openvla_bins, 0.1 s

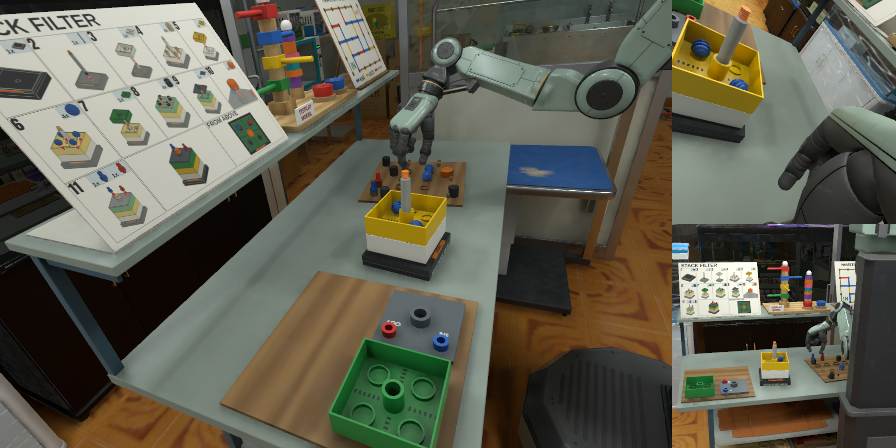R 201 -161 944, 12 86 50, -87 33 -37, 21, tips 20 28 149, 20 84 150, 8 52 89, -13 49 80. Base. Camera 494, -12 -86 -50

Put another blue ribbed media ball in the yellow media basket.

135 124 145 127 122 125 48 128 128 128 128 128 128 128 128 128 128 128 128 128 128 128
